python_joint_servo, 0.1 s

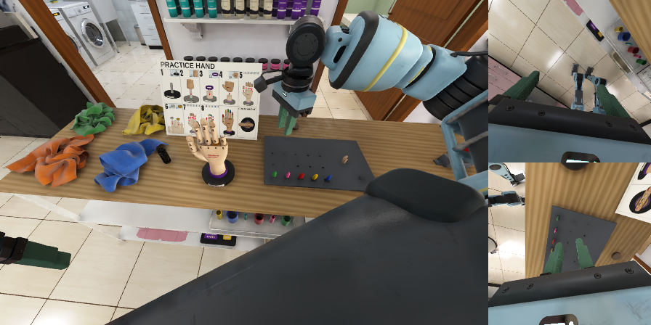R joints 122 57 -85 108 96 -98 -37, 479 -295 1007, 0 0 -100, 100 -2 0, 26. L joints 125 66 -78 139 -72 101 -106, 327 263 1032, 0 0 -100, 0 -100 0, 110. Torso joints 412. Base. Head -24 51. Camera 180 -31 1313, 57 -26 -78, -41 -91 0
right.servo_j([2.132, 0.993, -1.492, 1.887, 1.677, -1.713, -0.647])
right.gripper.move(0.026)
left.servo_j([2.177, 1.159, -1.353, 2.422, -1.258, 1.755, -1.841])
left.gripper.move(0.110)
torso.move(0.412)
base.move(0.000, 0.000, 0.000)
head.move(-0.421, 0.891)

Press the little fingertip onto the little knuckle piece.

right.servo_j([2.084, 1.127, -1.485, 1.929, 1.641, -1.693, -0.852])
